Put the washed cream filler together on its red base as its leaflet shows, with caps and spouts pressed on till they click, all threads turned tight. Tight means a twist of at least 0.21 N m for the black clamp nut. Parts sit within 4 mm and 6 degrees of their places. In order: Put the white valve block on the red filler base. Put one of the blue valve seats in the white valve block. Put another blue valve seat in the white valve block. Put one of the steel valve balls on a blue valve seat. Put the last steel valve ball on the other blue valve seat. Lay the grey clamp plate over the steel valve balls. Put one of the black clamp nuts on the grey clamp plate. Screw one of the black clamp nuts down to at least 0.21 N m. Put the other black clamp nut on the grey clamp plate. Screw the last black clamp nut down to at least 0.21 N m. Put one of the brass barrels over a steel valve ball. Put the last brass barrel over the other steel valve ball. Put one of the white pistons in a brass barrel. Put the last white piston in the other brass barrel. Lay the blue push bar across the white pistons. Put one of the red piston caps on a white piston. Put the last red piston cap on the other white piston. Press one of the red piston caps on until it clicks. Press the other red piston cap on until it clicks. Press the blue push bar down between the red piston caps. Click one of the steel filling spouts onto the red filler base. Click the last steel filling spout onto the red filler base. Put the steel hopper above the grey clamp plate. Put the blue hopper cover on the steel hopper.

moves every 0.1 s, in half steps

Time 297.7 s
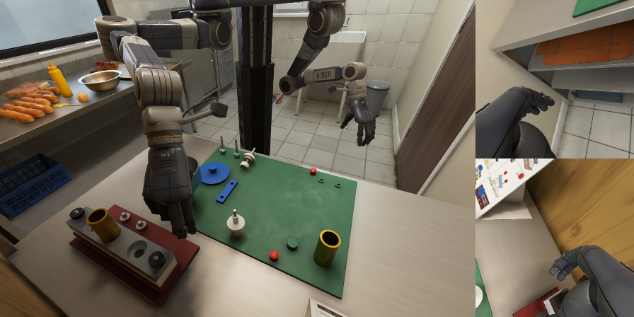C539 R475586314499600499515499401054t515512624i524581625m506581625r490540566l478539559e426523404 L610623432498600509475491596096t515512623i521394624m504394625r487393622l472396602e563597510

R610506493500494500500e555502448
R609506495500494500500e558500452
R609508495500492500500e564502453
R609510495500492500500e567510456
R608508492498494499500e573512457
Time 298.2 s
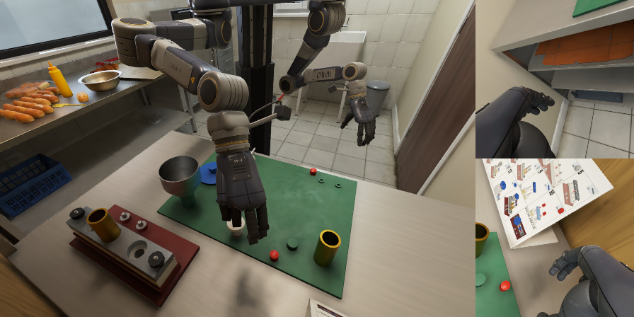C539 R505589312499600500522500402054t515512624i524581625m506581625r490540566l478539559e442524391 L610623432498600509475491596096t515512623i521394624m504394625r487393622l472396602e562596510

R610506493498494499500e577508462
R610506493500494500500e584508466
R608508494500494500500e586514471
R600512495500494500500e585518477
R586514496498494499500e575520483
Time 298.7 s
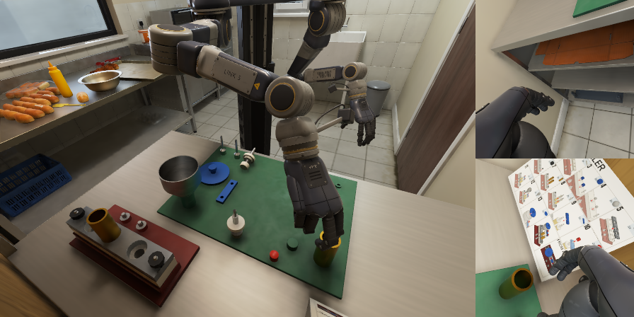C539 R534592309499600500527500404054t515512624i524581625m506581625r490540566l478539559e465527382 L610623432498600509475491596096t515512623i521394624m504394625r487393622l472396602e562596511

R556516498498496499500e553514490
R527520501
R508512502
hold
hold
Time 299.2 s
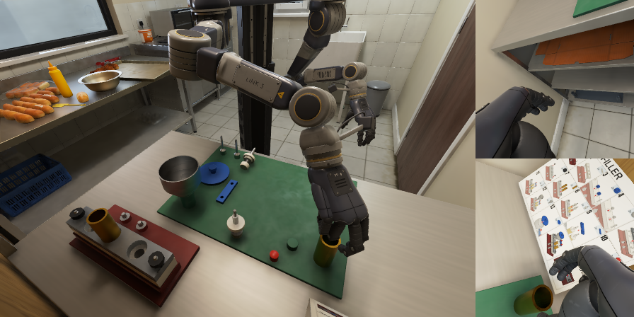C539 R543596309500600500529500404054t515512624i524581625m506581625r490540566l478539559e472530381 L610623432498600509475491596096t515512623i521394624m504394625r487393622l472396602e562596511

R499498502
R499500502
R499508502
R496518503
R498530504
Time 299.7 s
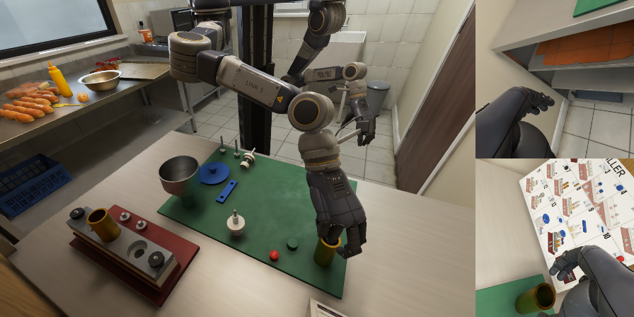C539 R542599309500600500529500404054t515512624i524581625m506581625r490540566l478539559e472531381 L610623432498600509475491596096t515512623i521394624m504394625r487393622l472396602e562596510

R499538502
R499534502
R499522502
R499510502
hold
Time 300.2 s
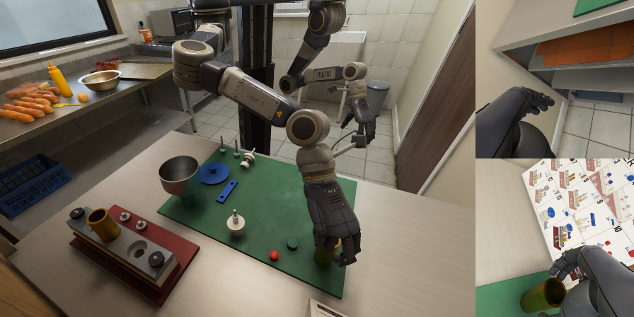C539 R542605309500600500529500404054t515512624i524581625m506581625r490540566l478539559e473535381 L610623432498600509475491596096t515512623i521394624m504394625r487393622l472396602e562596510

hold
Rt500505500i500496500m500496500
Rt500512500i500488500m500488500
Rt500512500i500488500m500488500
Rt500501500i500499500m500499500
Rt500506499i500498499m500498499r500500499
R501498503t501516496i499493498m500494497r500500497l501500498
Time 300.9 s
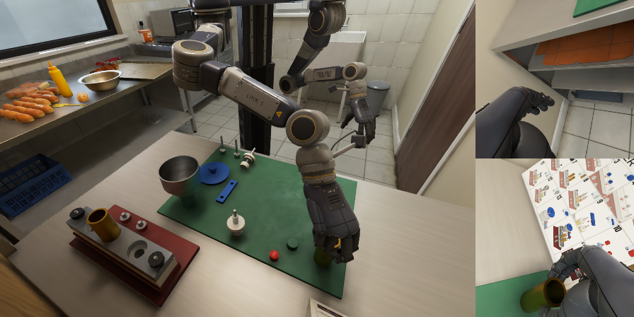C539 R542605309500600500529500404038t515520624i524573626m506573625r490540566l478539559e473535381 L610623432498600509475491596096t515512623i521394624m504394625r487393622l472396602e562596510

Rt502525493i499487497m499488496
Rr500500497l501501497
Rt502522494i498488497m500489497r500500497
Rr500500497l500500498
Rr500500497l500500498
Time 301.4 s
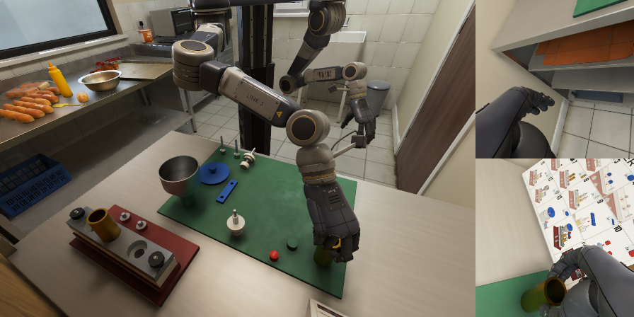C539 R542605309500600500529500404032t515524624i524571625m506571625r490540561l479540556e473535381 L610623432498600509475491596096t515512623i521394624m504394625r487393622l472396602e562596510

Rr500500497l500500498
hold
R499498502r500501497l500501498
hold
hold
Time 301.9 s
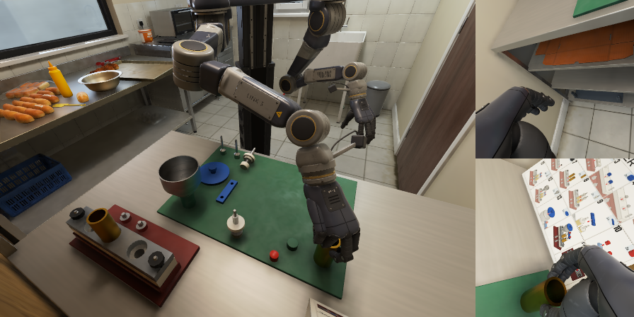C539 R542605309500600500529500404032t515524624i523571625m506571625r491541557l479541552e473535381 L610623432498600509475491596096t515512623i521394624m504394625r487393622l472396602e562596510

R499484502r499501499l500501499
R496470503
R489456503e487474500
R477448506e474468502
R446448507500502500500e449472507
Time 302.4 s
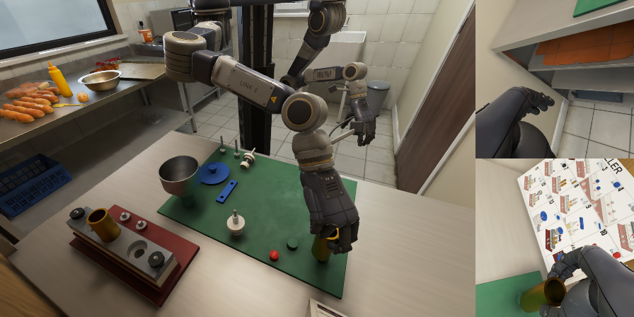C539 R538596309500600499529500404032t515524624i523571625m506571625r490542556l478542551e470531381 L610623432498600509475491596096t515512623i521394624m504394625r487393622l472396602e562596510

R418456513500504500500e426476515
R399462514500506500500e418472522
R397464515500506500500e416476530
R397464515500506500500e420478534
R397462515500506500500e425476539
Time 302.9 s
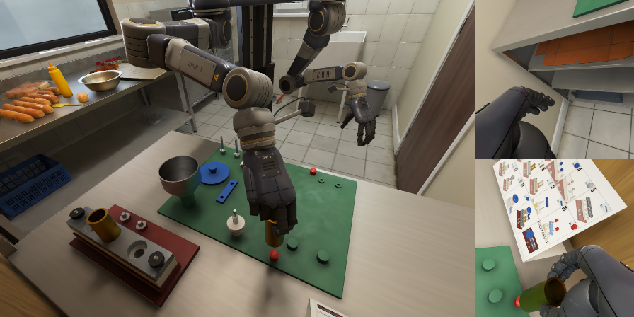C539 R511587312500600499523499403032t515524624i523571625m506571625r490542556l478542551e447523388 L610623432498600509475491596096t515512623i521394624m504394625r487393622l472396602e562596510

R397462515500506500500e430480542
R397462515500506500500e435482545
R397464515e441484546
R398464516502504501500
R398462516500506500500
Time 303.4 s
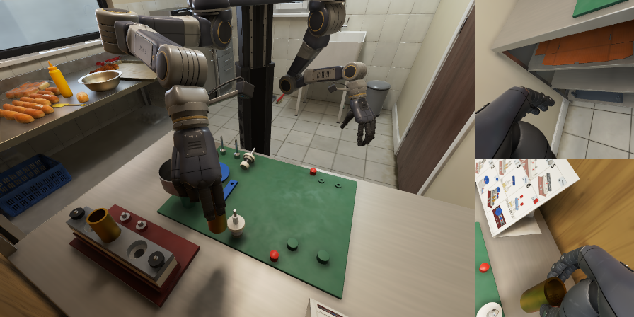C539 R482577316500600499519499402032t515524624i523571625m506571625r490542556l478542551e429519402 L610623432498600509475491596096t515512623i521394624m504394625r487393622l472396602e562596510

R398464516500506500500e451494553
R397464515500506500500e459490551
R397462515500506500500e465492547
R397462515500506500500e469496545
R398464516500506500500e473498542
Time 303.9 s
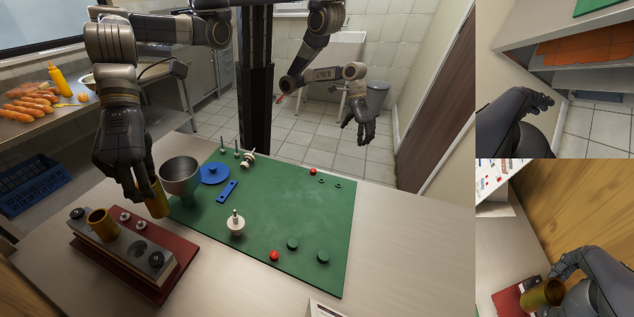C539 R454568319500600499513499401032t515524624i523571625m506571625r490542556l478542551e417517416 L610623432498600509475491596096t515512623i521394624m504394625r487393622l472396602e563596510

R398464516500506500500e477500538
R398464516500506500500e481502535
R398470516500506500500e485504528
R401480515500506500500e488506523
R404498514500506500500e489516521
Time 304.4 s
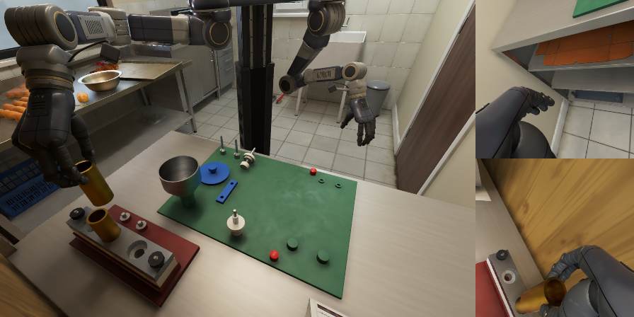C539 R425562323500600499507499400032t515524624i523571625m506571625r490542556l478542551e412518426 L610623432498600509475491596096t515512623i521394624m504394625r487393622l472396602e563596510

R411518513499506502500e490524515
R430542512499504502500e492530511
R450558509e494538508
R469568506500502500500e496542503
R486568504e499538502
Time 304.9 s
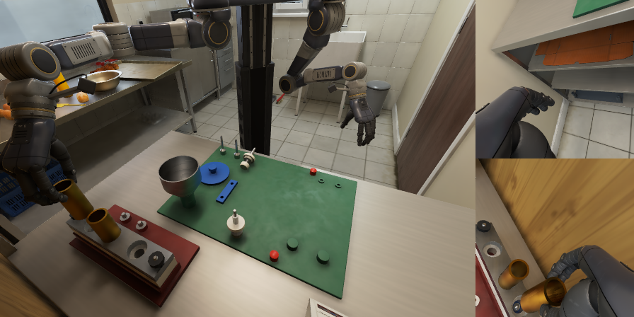C539 R410577325501600499504499400032t515524624i523571625m506571625r490542556l478542551e410527429 L610623432498600509475491596096t515512623i521394624m504394625r487393622l472396602e563596510

R495554504e500530500
R501532503e501518498
R503512504
hold
hold
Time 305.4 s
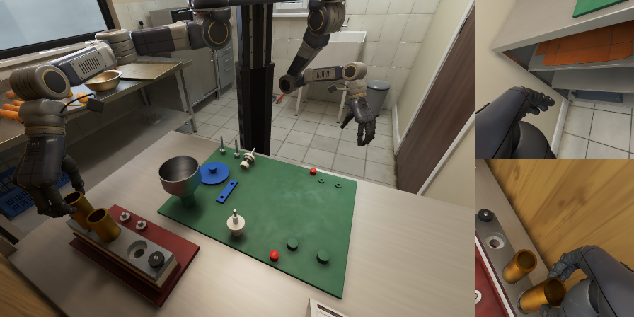C539 R410584325500600499504499400032t515524624i523571625m506571625r490542556l478542551e410532429 L610623432498600509475491596096t515512623i521394624m504394625r487393622l472396602e562595510

hold
hold
hold
hold
hold
R504502505499500502500
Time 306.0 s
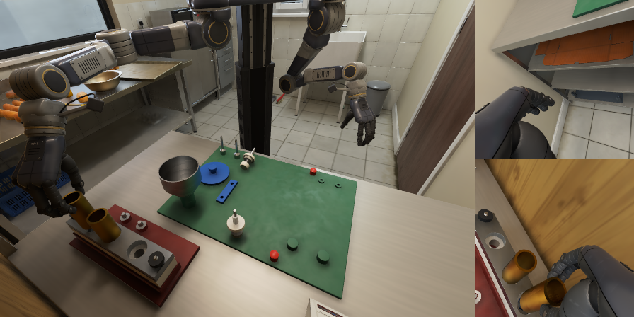C539 R410584325500600499504499400032t515524624i523571625m506571625r490542556l478542551e410532429 L610623432498600509475491596096t515512623i521394624m504394625r487393622l472396602e562595510

R506510506
R504514505
R501510503
R501504503
hold
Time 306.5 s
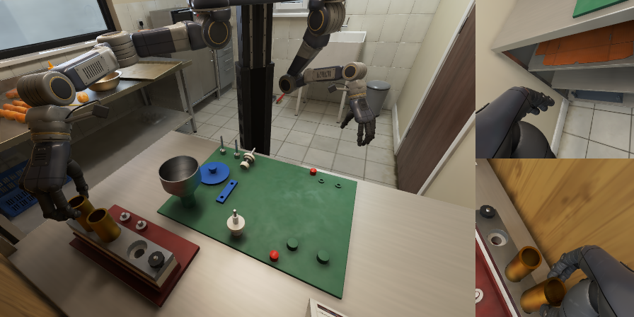C539 R410588325500600499504499400032t515524624i523571625m506571625r490542556l478542551e410534429 L610623432498600509475491596096t515512623i521394624m504394625r487393622l472396602e562595510

hold
hold
R503502504
R503508504
R501510503
R501510503t501517496i499491499m500492498r500501500
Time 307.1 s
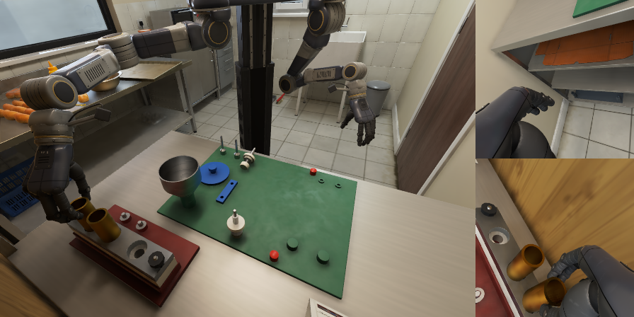C539 R410589325500600499504499400032t515524624i523571625m506571625r490542556l478542551e410535430 L610623432498600509475491596096t515512623i521394624m504394625r487393622l472396602e562595510

Rt500506499i500497499m500497499
Rt500499500i500501500m500501500r500499500
Rt500498500i500502500m500502500r500499500
R501498503t500497500i500503500m500503500
Rt500496500i500504500m500504500
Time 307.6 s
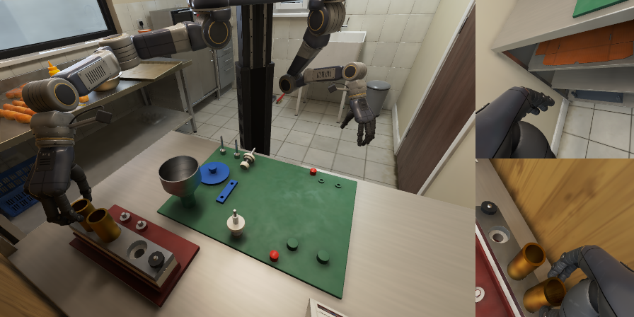C539 R410591325500600499504499400038t515520624i524574625m506574625r490541556l478542551e410535430 L610623432498600509475491596096t515512623i521394624m504394625r487393622l472396602e562595510

Rt500491500i500509500m500508500r500499504l501498502
Ri500506500l500499502
Ri500504500r500499507l500498505
hold
Rr500500504
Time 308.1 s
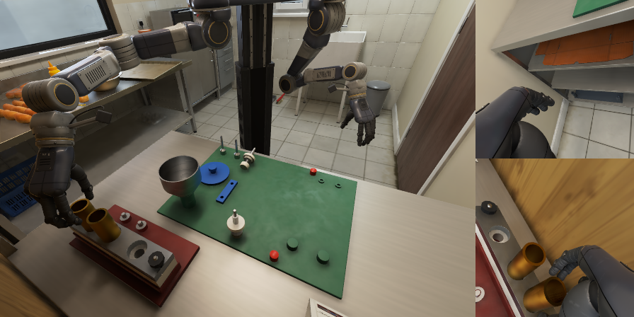C539 R410591325500600499504499400054t515512624i524581625m506581625r490540563l478540556e410535429 L610623432498600509475491596096t515512623i521394624m504394625r487393622l472396602e562595510

Rr500500502l501500502
Rr500500502
Rl500500502
Rl500500502
R501496503
R501486503
R504472502
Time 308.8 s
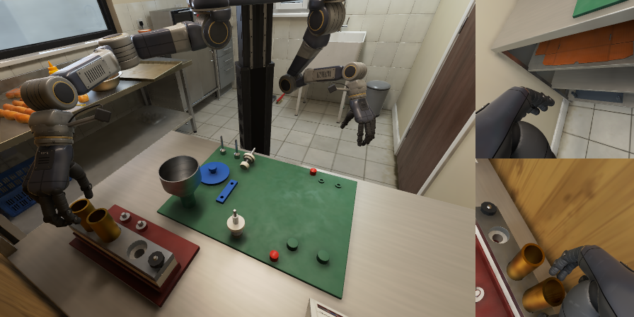C539 R410589325500600499504499400054t515512624i524581625m506581625r490540566l478539560e410535430 L610623432498600509475491596096t515512623i521394624m504394625r487393622l472396602e562595510

R508454502e498472499
R519444503e497462501
R548452503e499466502
R578466503t500498500i500502500m500502500e502468496
R596480504e504470493
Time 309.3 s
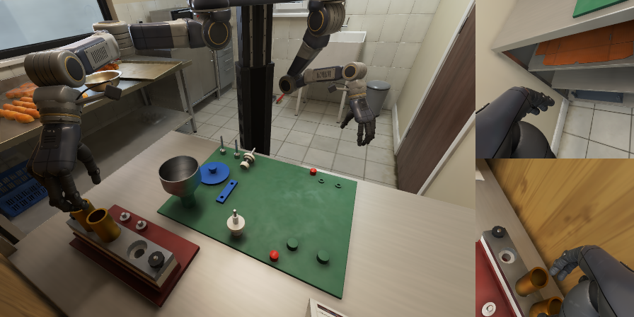C539 R422578325499600499504499400056t515511624i524582625m506582625r490540566l478539560e410526430 L610623432498600509475491596096t515512623i521394624m504394625r487393622l472396602e563596510

R602492505i500502500e508474481
R605498504e511480474
R606500505e514478474
R606500505
R606500505
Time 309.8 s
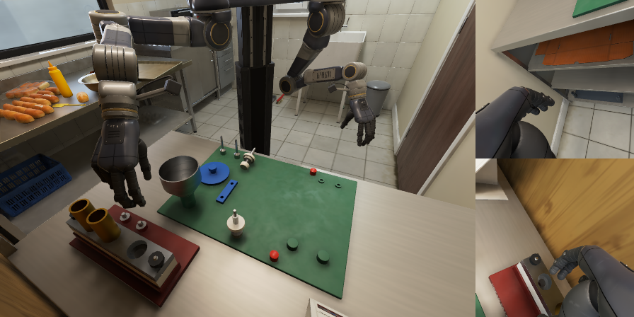C539 R451578326499600499504499400058t515510624i524583625m506583625r490540566l479539560e413520424 L610623432498600509475491596096t515512623i521394624m504394625r487393622l472396602e563597510

R605502504503502499500e528482452
R605504504
R605506504500500500500
R602510505e536498449
R597518505e542498448
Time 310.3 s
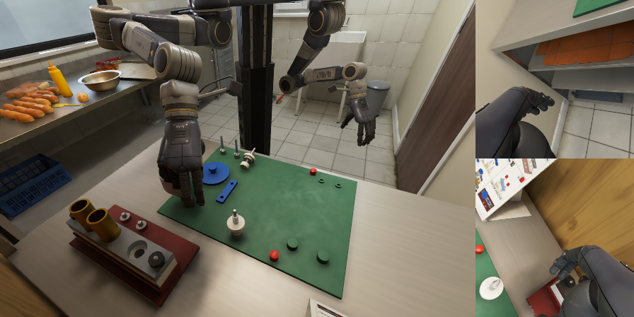C539 R479581327499600500504500400058t515510624i524583625m506583625r490540566l479539560e421517410 L610623432498600509475491596096t515512623i521394624m504394625r487393622l472396602e563596510

R591526504e544508448
R575540504e537522456
R554550504e530530466
R529544504e518526480
R510530503e506518492
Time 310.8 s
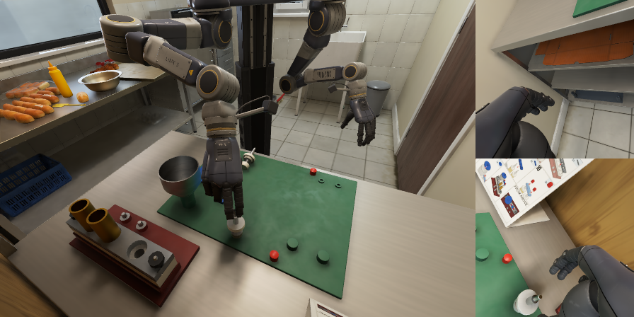C539 R494592327499600500504500400058t515510624i524583625m506583625r490540566l479539560e430522400 L610623432498600509475491596096t515512623i521394624m504394625r487393622l472396602e563596510

R501514503e501508498
hold
hold
hold
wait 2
R500498500
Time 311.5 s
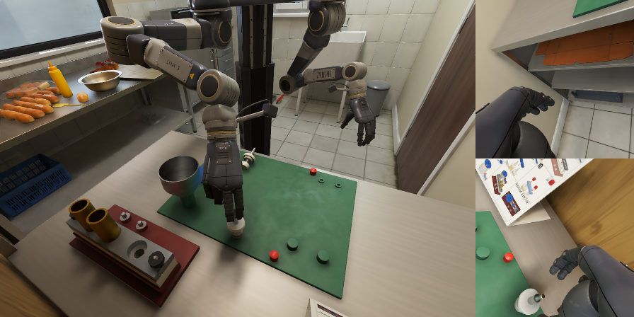C539 R494593327500600500504500400058t515510624i524583625m506583625r490540566l479539560e431523399 L610623432498600509475491596096t515512623i521394624m504394625r487393622l472396602e563596510

hold
hold
R499500502
hold
hold
R501508503
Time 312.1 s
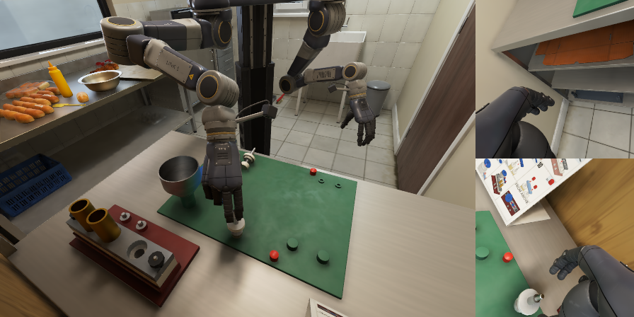C539 R494593327499600500504500400058t515510624i524583625m506583625r490540566l479539560e431524399 L610623432498600509475491596096t515512623i521394624m504394625r487393622l472396602e563596510

R501520503
R501540503
R501554503e503530495
R501560503e508532493
R501556503e507532495
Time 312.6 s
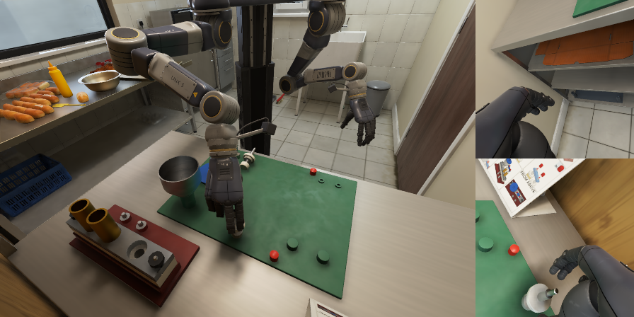C539 R494605327499600500504500400058t515510624i524583625m506583625r490540566l479539560e432530398 L610623432498600509475491596096t515512623i521394624m504394625r487393622l472396602e563596510

R501542503
R501526503
hold
R501500503
R501498503
Rt500509500i500491500m500492500
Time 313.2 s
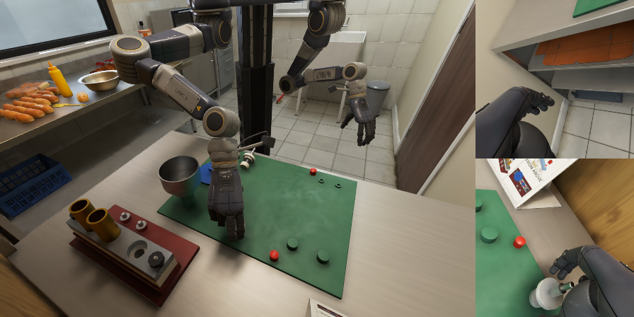C539 R494612327499600500504500400058t515510624i524583625m506583625r490540566l479539560e432534398 L610623432498600509475491596096t515512623i521394624m504394625r487393622l472396602e563596510

Rt500513500i500488500m500488500
Rt500512500i500488500m500488500
Rt501503500i500499500m500499500
Rt501507499i499498499m500499499r500500498l500500498
Rt501514497i499496499m500496498r500500497l501500497
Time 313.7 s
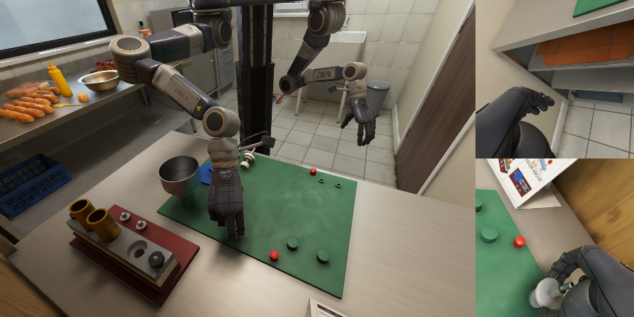C539 R494612327499600500504500400039t515520624i524574625m506574625r490540566l478539559e432535398 L610623432498600509475491596096t515512623i521394624m504394625r487393622l472396602e563596510

Rt501514497i499493499m500494498r500500497
Rt501514497i499491499m500492498r500500497l501501497
Rr500500497
Rr500500497l500500498
Rr500500497l500500498
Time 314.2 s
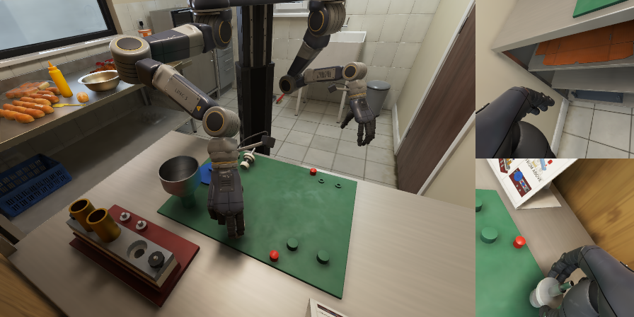C539 R494612327499600500504500400036t515522624i524573625m506573625r490540561l479540555e432535398 L610623432498600509475491596096t515512623i521394624m504394625r487393622l472396602e563596510

R501492503
R501482503r500501497l500501498
R496462500
R487440500e486462509
R467430498t500514497r500501499l500501498e478454520 Le499500497
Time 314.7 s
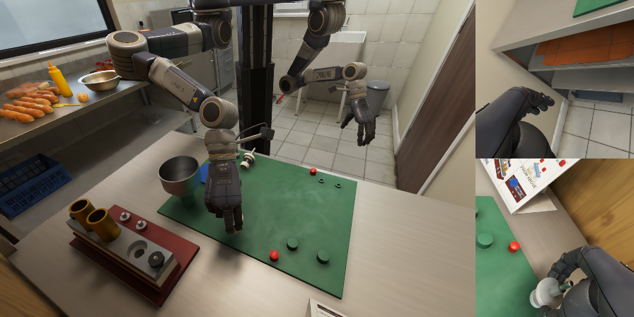C539 R492604327499600500504500400036t515521624i524573625m506573625r490541557l478541552e431530399 L610623432498600509475491596096t515512623i521394624m504394625r487393622l472396602e563596510

R447430497e467456532
R430438494e462460541
R421444491r499501499e463470544
R413452489e465480545
R410456490e466486546
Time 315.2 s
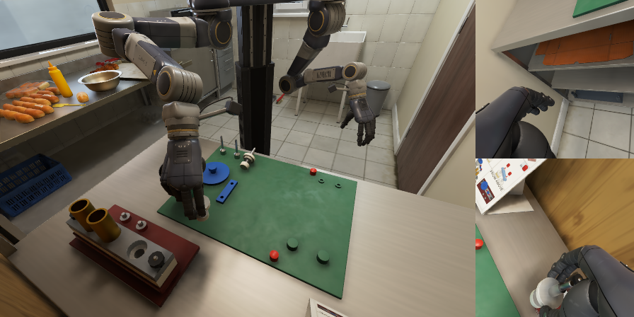C539 R473588324500600500504500400036t514521624i524573625m506573625r490542556l478542551e421521410 L610623432498600509475491596096t515512623i521394624m504394625r487393622l472396602e562596510

R407460491e470492543
R407462491e475496539
R406464488498500499500e480498533
R405464490e484504525
R407462491e487508520
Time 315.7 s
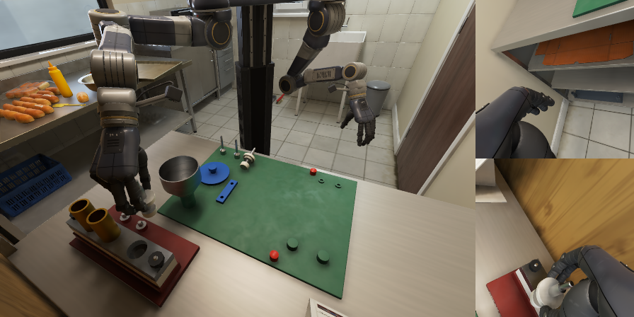C539 R450580321500600499504499400036t514521624i524573625m506573625r490542556l478542551e415520420 L610623432498600509475491596096t515512623i521394624m504394625r487393622l472396602e562596510

R407464491e491504518
R413470492e494506511
R424476493e497510501
R444488495e499510502
R469504499
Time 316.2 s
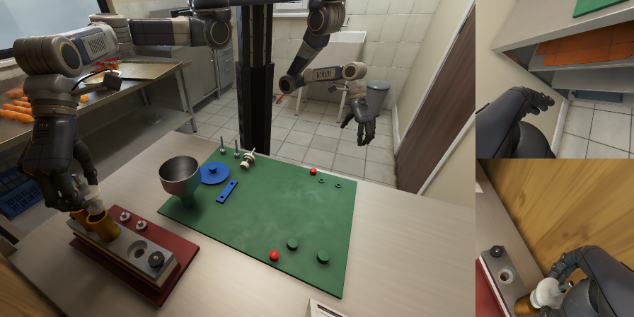C539 R425572318500600499504499400036t514522624i524573625m506573625r490542556l478542551e413522422 L610623432498600509475491596096t515512623i521394624m504394625r487393622l472396602e562596510

R490508501
R499502502
hold
hold
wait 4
R504504502499500497500t502514497r500501500
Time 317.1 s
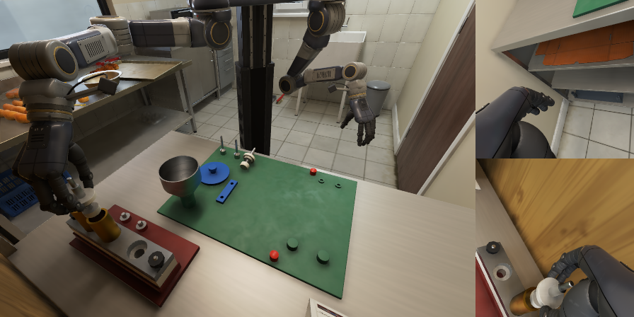C539 R423573318500600499504499400036t514522624i524573625m506573625r490542556l478542551e413523422 L610623432498600509475491596096t515512623i521394624m504394625r487393622l472396602e562596510

R504510502
R503512504501500498500
R503512504501500498500
R504510502
R502506501
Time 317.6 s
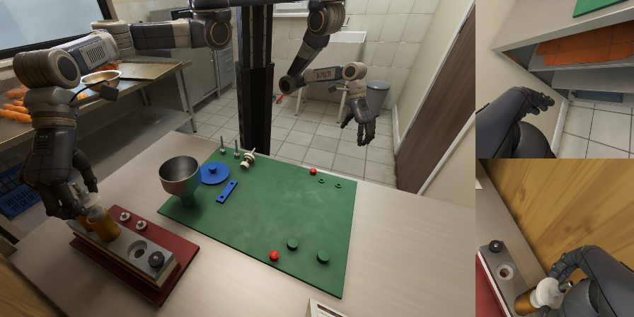C539 R424577318502600499504499400036t515521624i524573625m506573625r490543556l478542551e413525422 L610623432498600509475491596096t515512623i521394624m504394625r487393622l472396602e562596510

R501502503
hold
hold
hold
R504506502
R504518502
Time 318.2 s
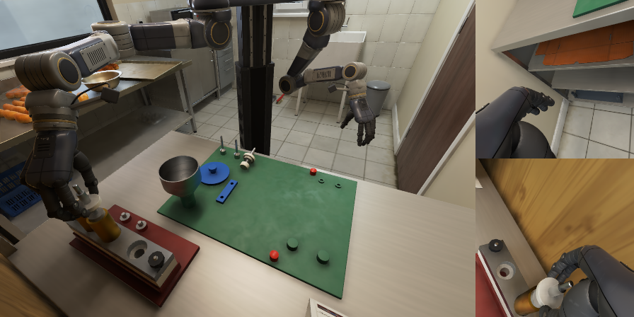C539 R424578318502600499504499400036t515521624i524573625m506573625r490543556l478542551e413526422 L610623432498600509475491596096t515512623i521394624m504394625r487393622l472396602e562596510

R501528503
R501534503e501514498
R501528503
R503516504t501511498i500494499m500495499
R501506503t500504500i500498500m500498500
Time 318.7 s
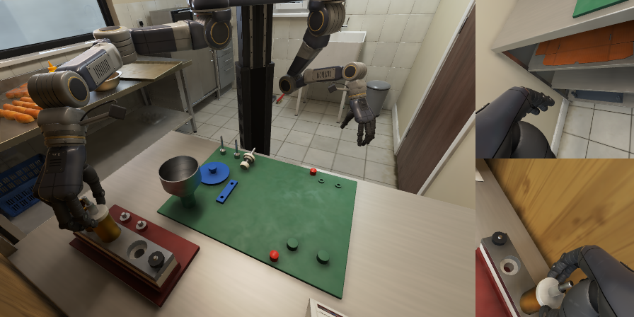C539 R424586318502600499504499400036t515521624i524573625m506573625r490543556l478542551e413530422 L610623432498600509475491596096t515512623i521394624m504394625r487393622l472396602e562596510

Rt500499500i500501500m500501500
Rt500498500i499502500m500502500
Rt500497500i500504500m500503500
Rt500496500i500504500m500504500
Rt500492500i500508500m500508500r500499502l500498504
